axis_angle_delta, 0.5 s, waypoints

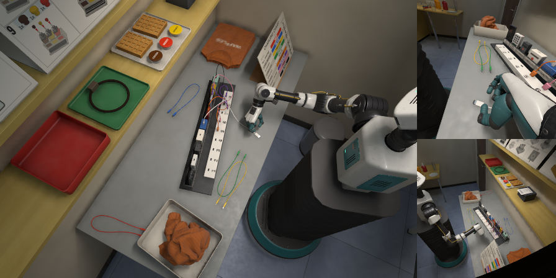R 361 -293 50, -36 28 -89, 62 78 0, 15, tips 17 26 107, 17 68 108, 6 43 74, -10 40 67, -21 39 60. Base. Camera 542 465 1352, 5 -45 -89, -99 -16 2

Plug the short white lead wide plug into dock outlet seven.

position: -0.6 1.0 -5.5; rotation: 0.01 -0.02 1.00 1.7; thumb: 0.0 0.0 0.0; index: 0.0 0.0 0.0; middle: 0.0 0.0 0.0; ring: 0.0 0.0 0.0; little: 0.0 0.0 0.0
base: 0.0 0.0 0.0
